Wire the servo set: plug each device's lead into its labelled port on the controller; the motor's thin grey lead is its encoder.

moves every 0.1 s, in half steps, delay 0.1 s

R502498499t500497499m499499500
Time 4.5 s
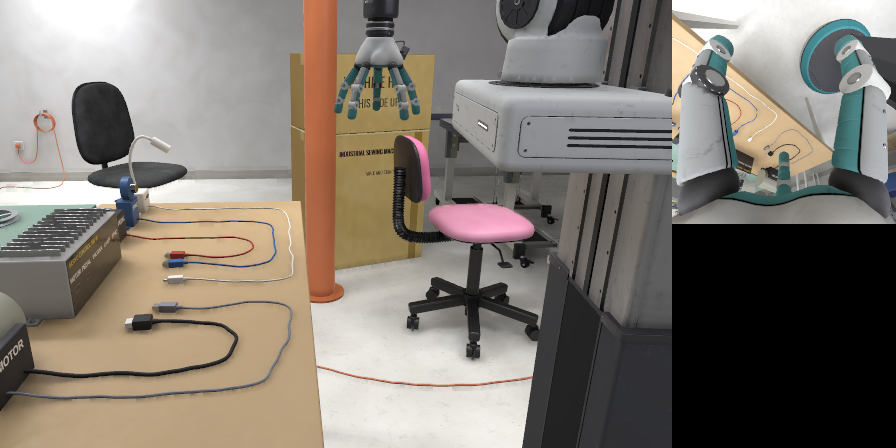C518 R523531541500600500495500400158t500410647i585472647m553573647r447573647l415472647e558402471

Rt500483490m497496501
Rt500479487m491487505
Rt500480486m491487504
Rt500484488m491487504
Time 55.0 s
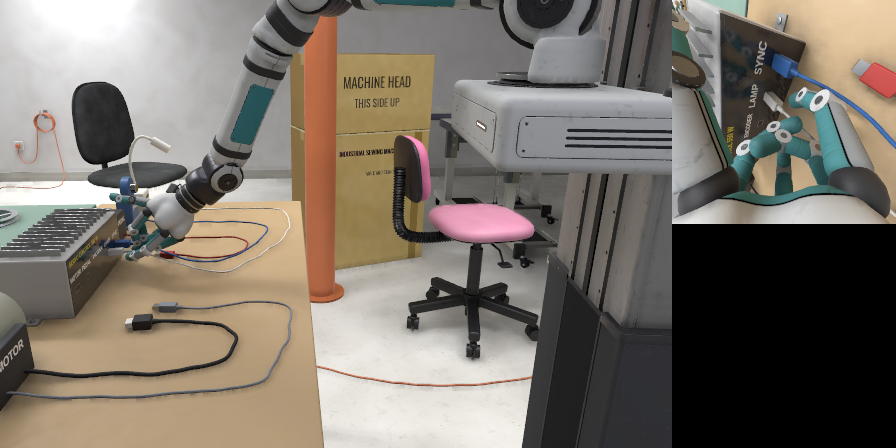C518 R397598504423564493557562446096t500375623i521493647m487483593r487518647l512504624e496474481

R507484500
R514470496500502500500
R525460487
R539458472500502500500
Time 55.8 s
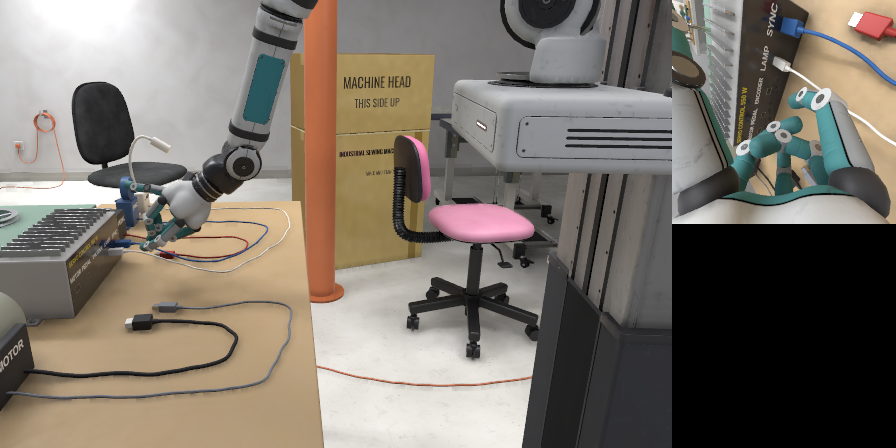C518 R412589490423564496555562444096t500375623i521493647m487483593r487518647l512504624e497456476

R568502423500504500500
R568502423
R567504426500502500500
R567508429500502500500
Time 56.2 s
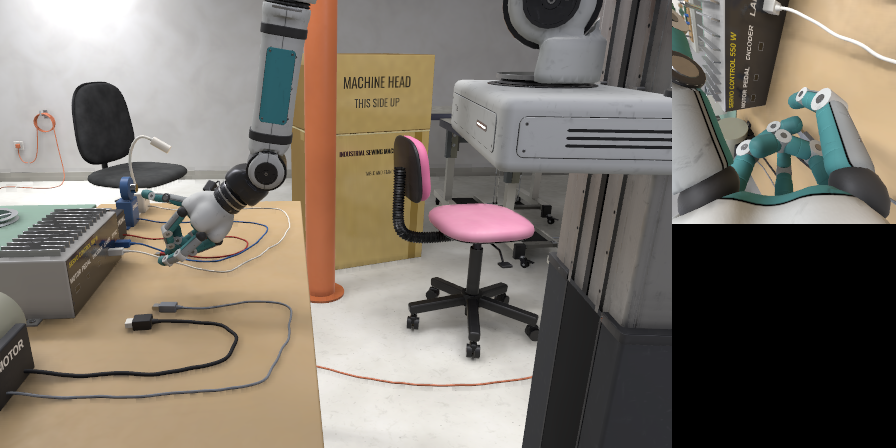C518 R426590474423564498553562443096t500375623i521493647m487483593r487518647l512504624e496451468

R559518436499504498500
R548526447
R537530461500502500500
R528530473
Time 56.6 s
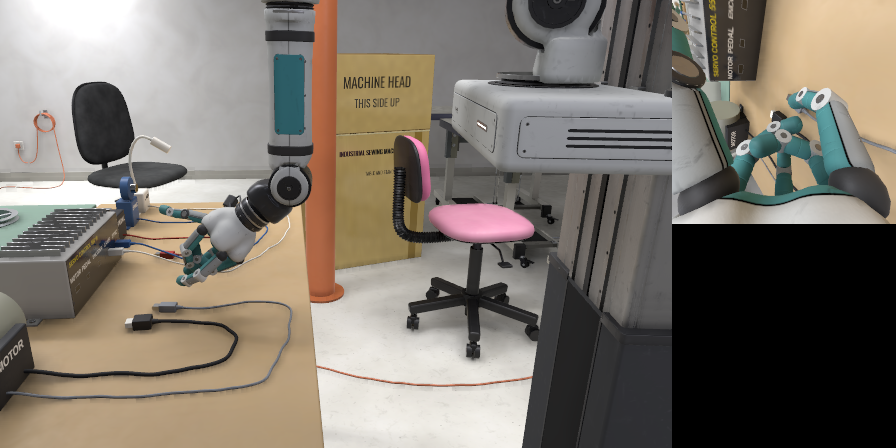C518 R436595463424564500553562442096t500375623i521493647m487483593r487518647l512504624e493453461

R518522484
R511514491
hold
hold
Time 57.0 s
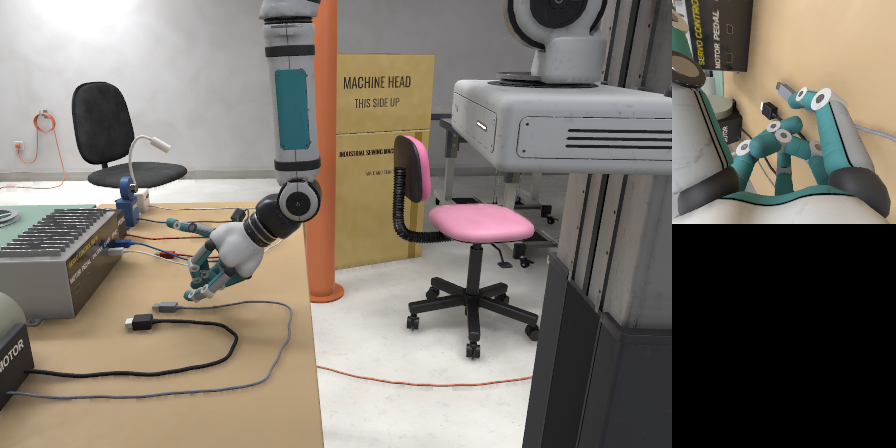C518 R439599460423564500552562442096t500375623i521493647m487483593r487518647l512504624e491457460

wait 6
R501500502
hold
hold
R503498501
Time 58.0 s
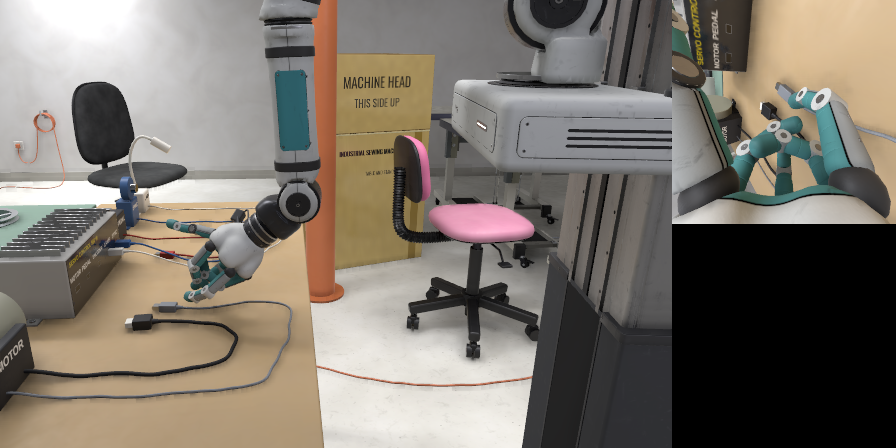C518 R439599461424564500552562442096t500375623i521493647m487483593r487518647l512504624e491457460

R501498502
R492502502
R482510502
R469520503498502501500
R463524504
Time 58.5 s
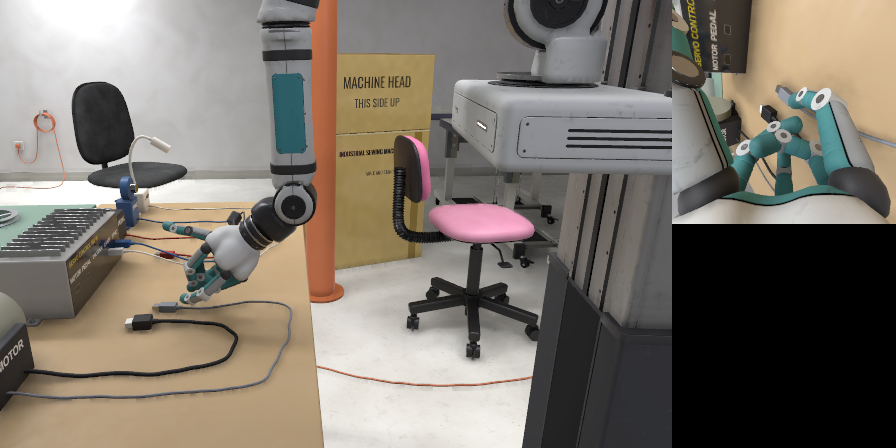C518 R435602461423564500552562441096t500375623i521493647m487483593r487518647l512504624e490460459

R465524505
R475520501
R487514501
R494506501
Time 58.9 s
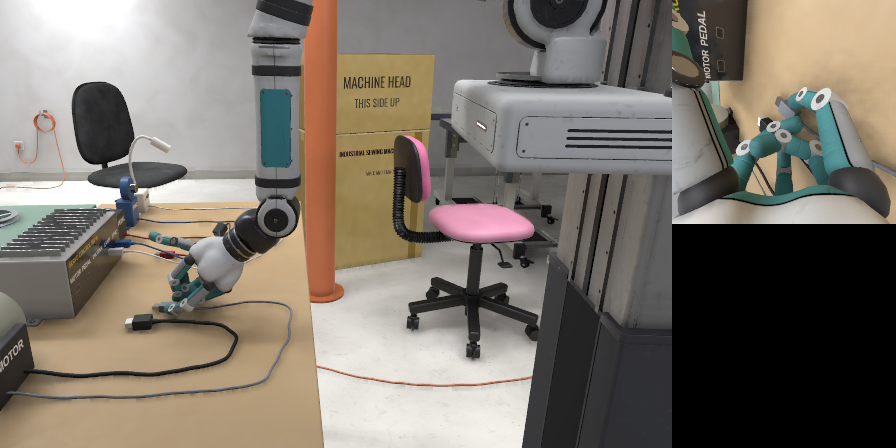C518 R429606461423564500552562441096t500375623i521493647m487483593r487518647l512504624e489465459

R498502501
hold
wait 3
Ri494502500r504495500
hold
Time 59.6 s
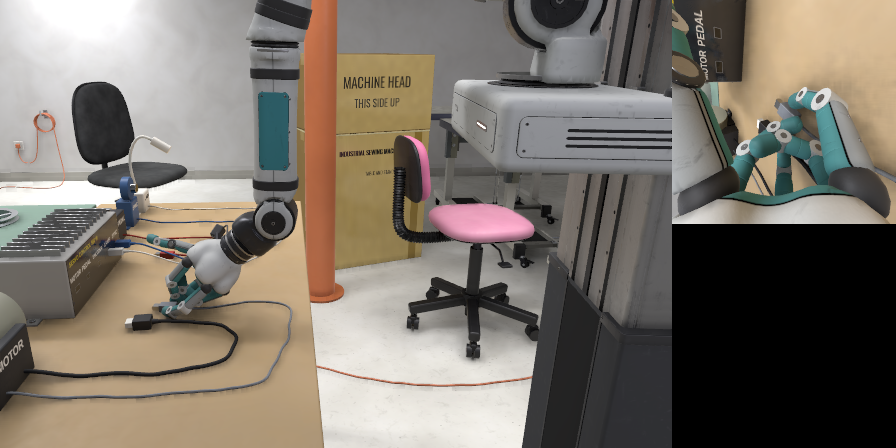C518 R428607461423564500552562441096t500375623i521493647m487483593r487518647l512504624e489466459

Ri494502500r504495500
Ri494502500r504495500
Ri494502500r504495500
Ri494503500r504494500
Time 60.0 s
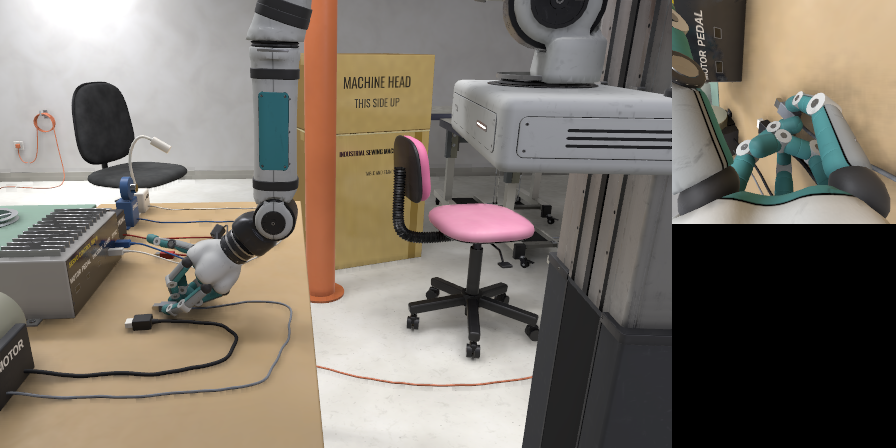C518 R428607461423564500552562441092t500375623i516494648m487483593r491513648l512504624e489465459

hold
Ri493505498r506493497
Ri493506497
hold
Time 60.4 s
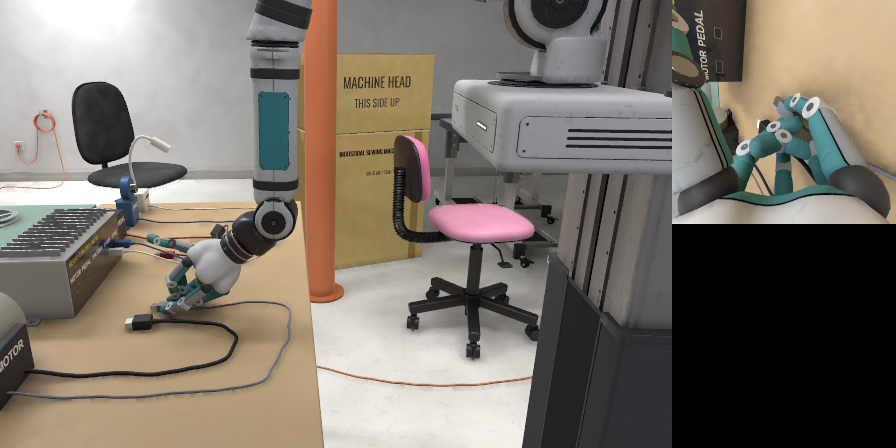C518 R428607461423564500552562441091t500375623i514494650m487483593r490511650l512504624e489465459

hold
R499488503
R495476508
R484464519500498500500
R473460533500496500500
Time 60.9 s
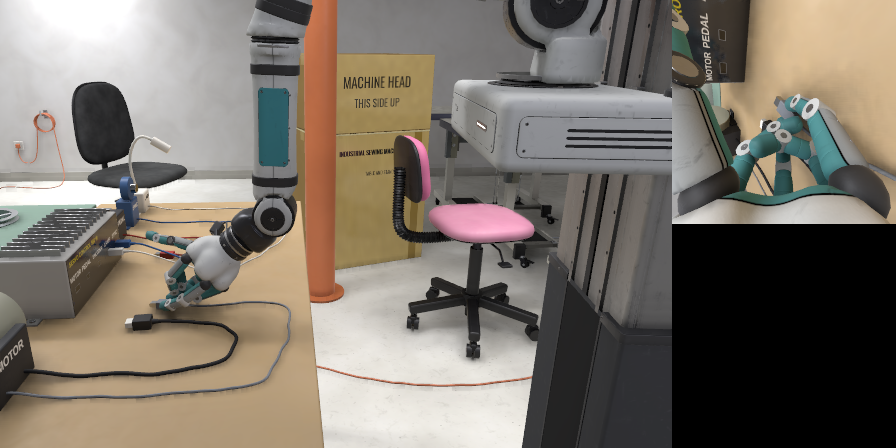C518 R427604462423564500552562441091t500375623i515495650m487483593r490511650l512504624e490462460

R455466553500494500500
R440476570500494500500
R434486580499494498500
R436490579500492500500
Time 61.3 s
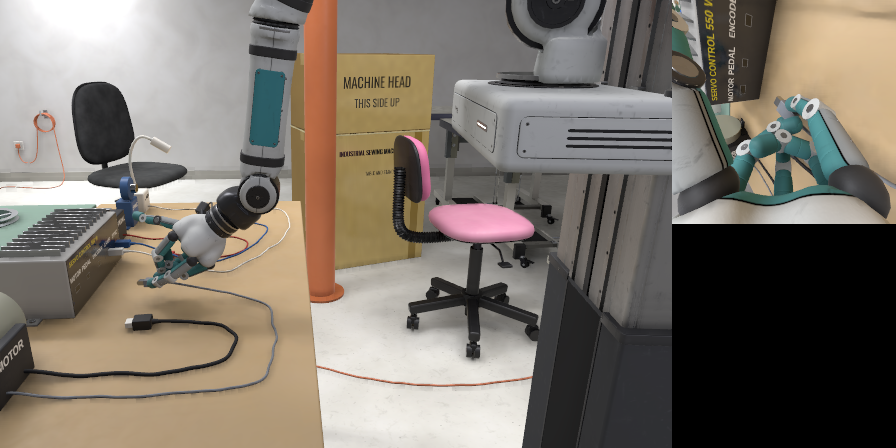C518 R416598474423564497554562443091t500375623i515496650m487483593r490511650l512504624e493460468

R440492570500494500500
R443494556498496501500
R450496537498496501500
R459496521500496500500
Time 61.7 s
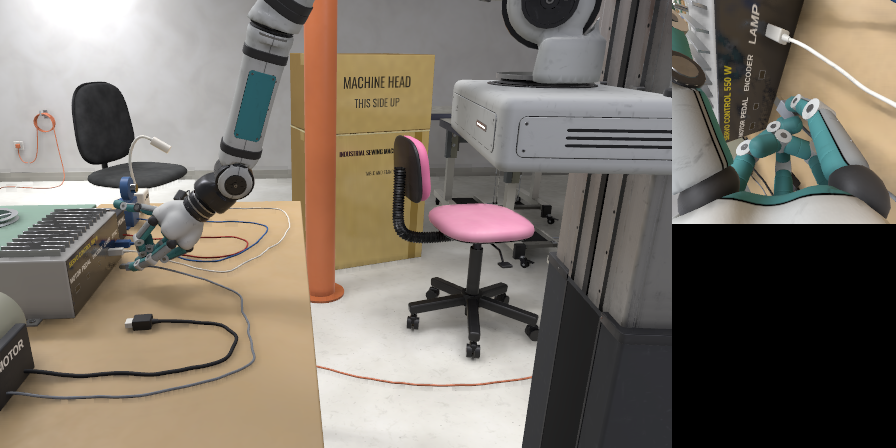C518 R403597488424564493557561445091t500375623i515496650m487483593r490511650l512504624e494466475

R472498508
R484498500
hold
hold
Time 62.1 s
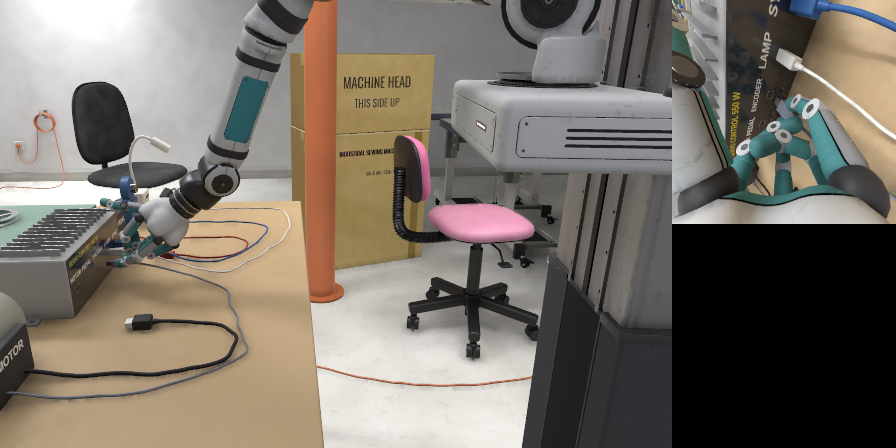C518 R397597489424565492558561446091t500375623i515496650m487483593r490511650l512504624e493469474

R502498499
hold
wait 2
R499498498511492503500
R495498496520488506500
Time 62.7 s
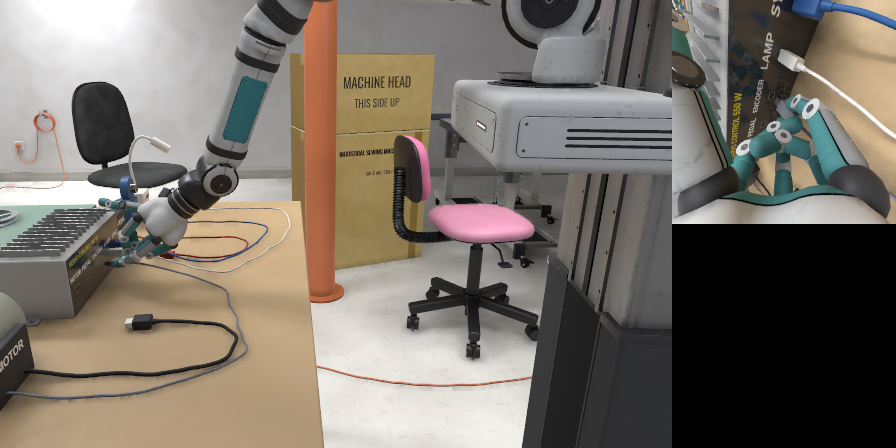C518 R397597489424564492558562447091t500375623i515496650m487483593r490511650l512504624e493469474

R492498495515492505500
R491498496
R491498501
R493498500
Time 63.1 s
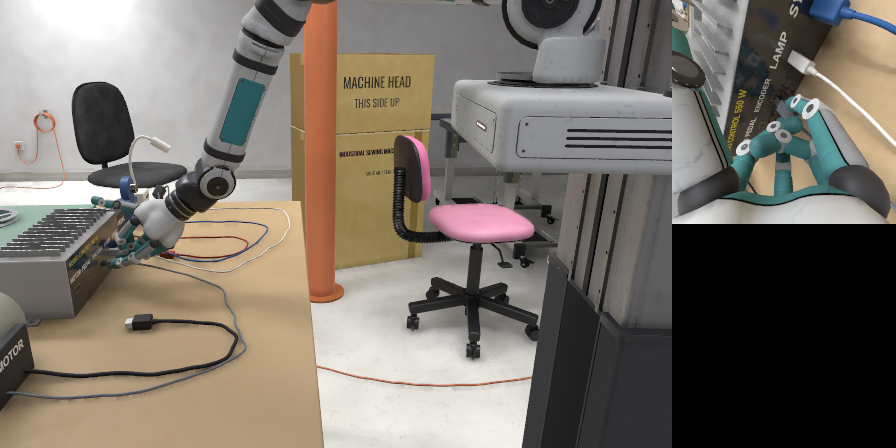C518 R395597489423563494559567455091t500375623i515496650m487483593r490511650l512504624e492470473

R496498500
R497498499
R497498499
R497496499
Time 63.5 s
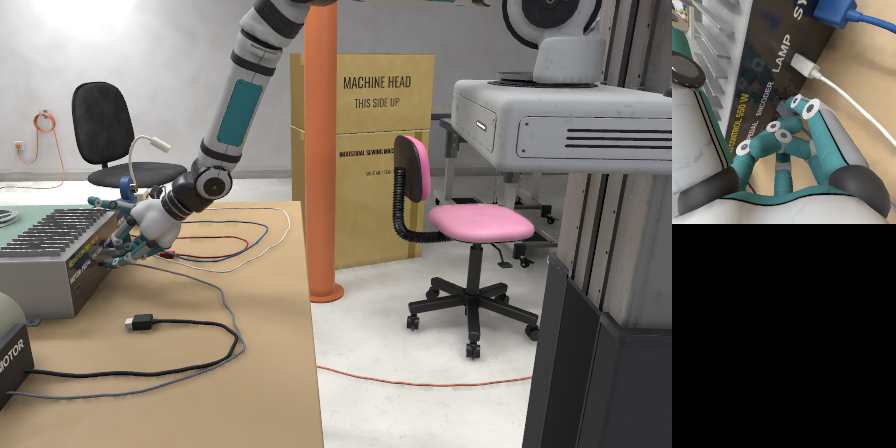C518 R394597489423563494559567455091t500375623i515496650m487483593r490511650l512504624e492470473

R496496500
hold
R495498499
R495498499501500502500
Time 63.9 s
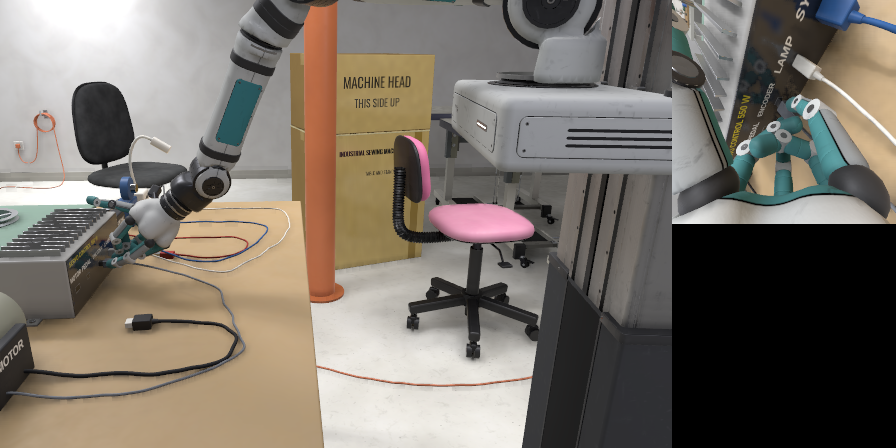C518 R394597489423563494559567455091t500375623i516497650m487483593r490511650l512504624e492471473

R495498499
R493496500
hold
hold
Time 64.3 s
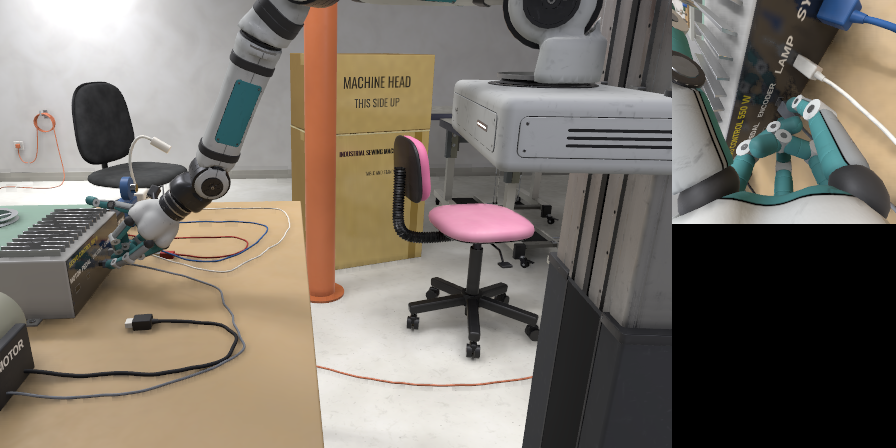C518 R393597489423563494559568456091t500375623i516497650m487483593r490512650l512504624e492471472

hold
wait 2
Ri504498500r498504500
Ri506497501r496505501
Ri506497500r496506500
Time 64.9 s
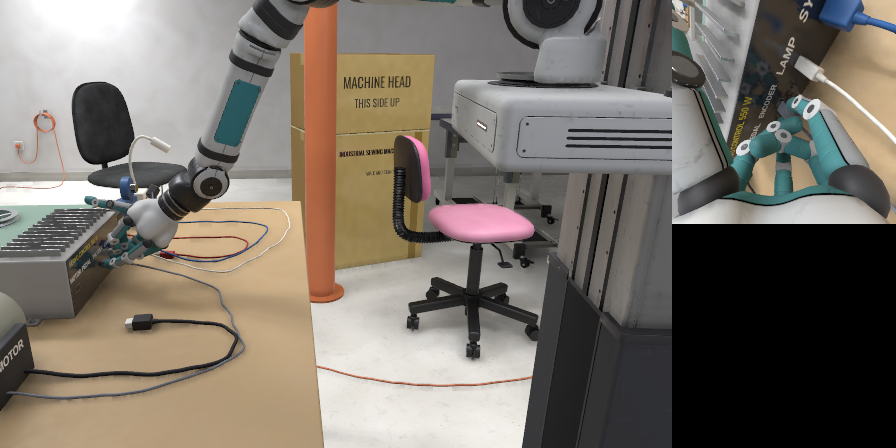C518 R392597489423563494559568456092t500375623i517497650m487483593r490513650l512504624e492471472

Rr497504500
R502498499i501499499r499502499
Ri501499499r500501499
Ri501499499r500501499
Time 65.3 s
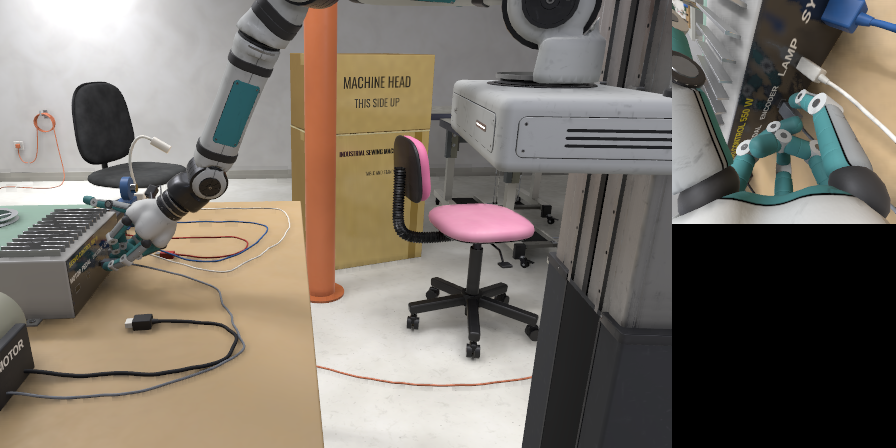C518 R392597488422563494558568456096t500375623i521494649m487483593r487517649l512504624e492471472

Ri501499499r500501499
Ri500499498r500501498
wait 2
Rr500500499
R504498500
R515498502496502498500
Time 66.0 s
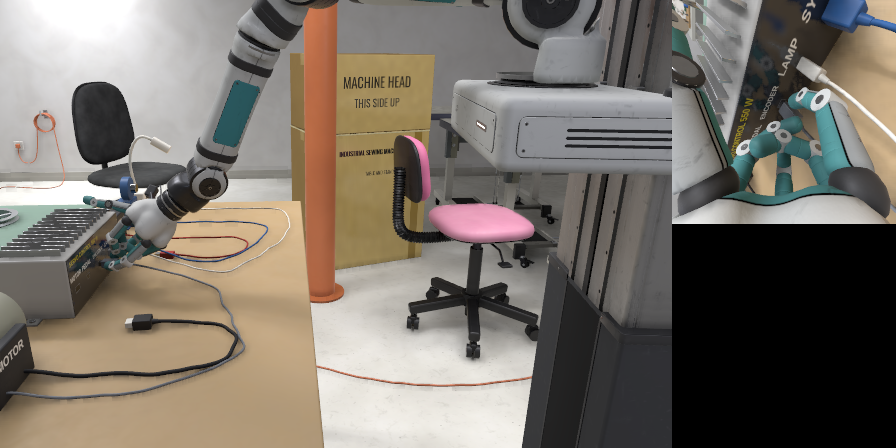C518 R392597488422563494558568456096t500375623i521493647m487483593r487518647l512504624e492471472

R526500505491506496500
R529504506488508496500
R524508504488508496500
R513504502492506498500
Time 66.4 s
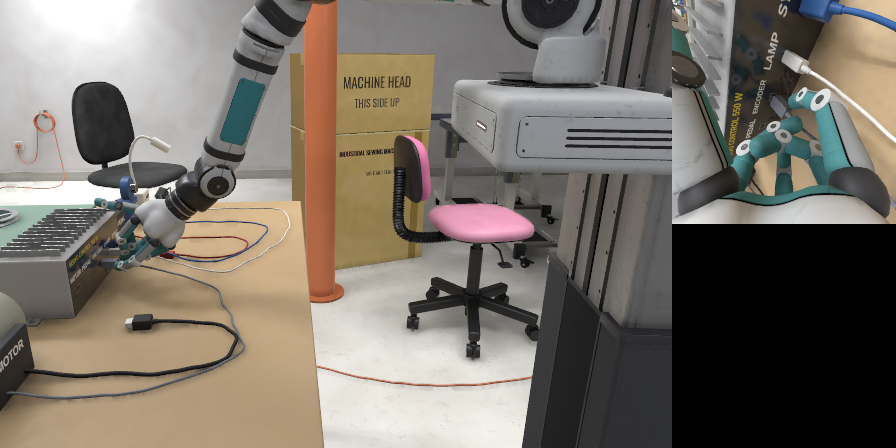C518 R397598489424565493558562448096t500375623i521493647m487483593r487518646l512504624e493469474

hold
hold
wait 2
Ri494502500r504495500
hold
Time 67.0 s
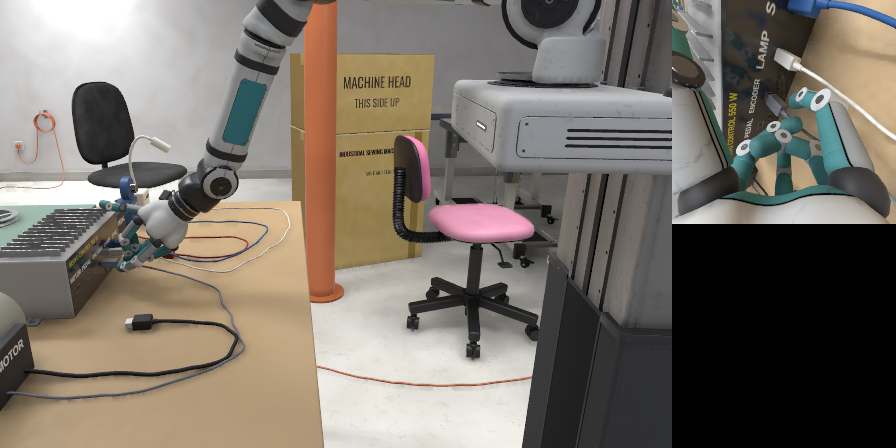C518 R398598489424565493558562446096t500375623i521493647m487483593r487517647l512504624e493470474

Ri494502500r504495500
Ri493502499r504495500
hold
Rr502497500
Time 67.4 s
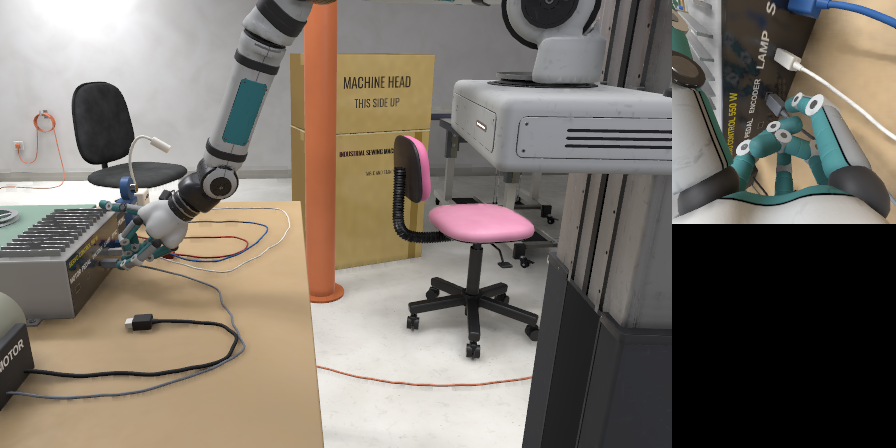C518 R398598489424565493558562446091t500375623i513496647m487483593r492512647l512504624e493470474

hold
hold
hold
R497498499501500502500t500499499
R492498498
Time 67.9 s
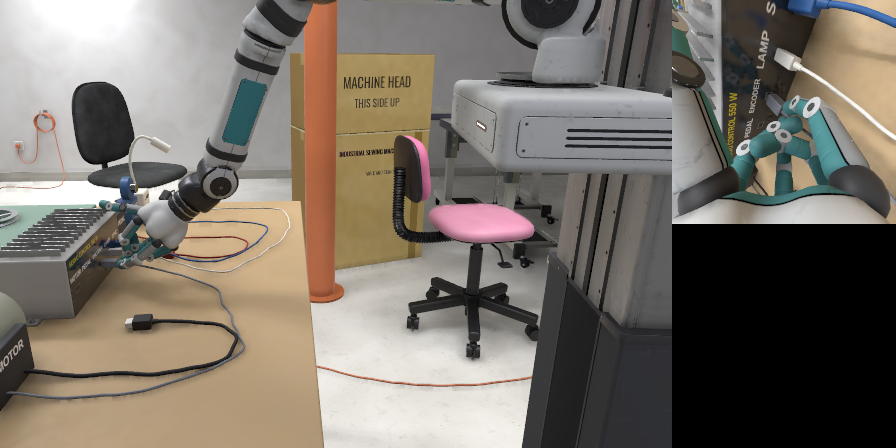C518 R397598489424565493557562446090t500375623i511496646m487483593r493510647l512504624e493470474

R489494497
R487490498t500499499
R483486499
R478486499
